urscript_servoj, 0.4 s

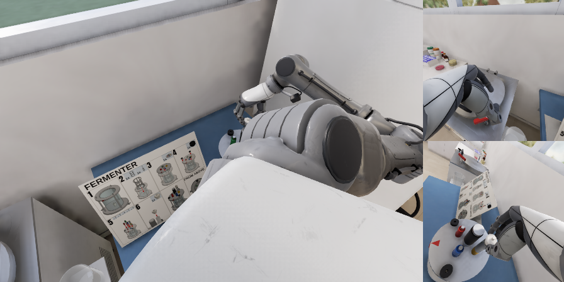R joints -49 42 51 123 94 -75 -48, 192 -599 1067, 3 2 -100, 88 47 3, 21, tips 15 30 133, 26 68 135, 6 66 135, -11 46 60. L joints 50 80 -85 134 4 -41 132, 538 204 1122, 12 -56 -82, -98 -21 0, 18, tips 16 -27 122, 18 -75 123, 7 -47 80, -11 -43 71. Torso joints 921. Base. Head -64 52. Camera 84 -66 1613, 27 -55 -79, -90 -44 0
servoj([-0.8488, 0.7262, 0.8839, 2.1456, 1.6447, -1.3171, -0.8355]) # right
rq_move(204) # right
set_thumb([0.015, 0.030, 0.133]) # right
set_index([0.026, 0.068, 0.135]) # right
set_middle([0.006, 0.066, 0.135]) # right
set_ring([-0.011, 0.046, 0.060]) # right
servoj([0.8741, 1.3917, -1.4915, 2.3348, 0.0702, -0.7206, 2.3065]) # left
rq_move(211) # left
set_thumb([0.016, -0.027, 0.122]) # left
set_index([0.018, -0.075, 0.123]) # left
set_middle([0.007, -0.047, 0.080]) # left
set_ring([-0.011, -0.043, 0.071]) # left
set_torso([0.921])
set_base([0.000, 0.000, 0.0000])
set_head([-1.1177, 0.9075])

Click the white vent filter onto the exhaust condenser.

servoj([-0.8567, 0.7304, 0.8981, 2.1573, 1.6551, -1.3227, -0.8215]) # right
rq_move(241) # right
set_thumb([0.018, 0.060, 0.123]) # right
set_index([0.023, 0.053, 0.130]) # right
set_middle([0.006, 0.053, 0.129]) # right
set_ring([-0.011, 0.046, 0.061]) # right
servoj([0.8757, 1.3937, -1.4914, 2.3365, 0.0720, -0.7203, 2.3060]) # left
rq_move(212) # left
set_ring([-0.011, -0.044, 0.071]) # left
set_head([-1.1150, 0.9066])
